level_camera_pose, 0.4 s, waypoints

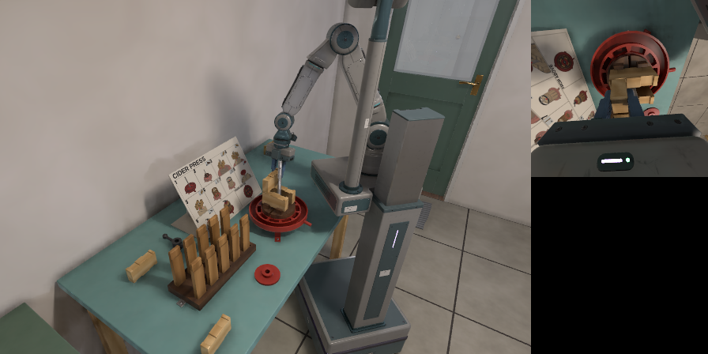R 58 686 1132, -10 98 -17, 84 -1 -54, 26. Base. Camera 894, 1 53 85, 100 -1 0
R514671533490598483584499446026 B500500500

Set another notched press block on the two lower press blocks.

R515672533490598483584499446000
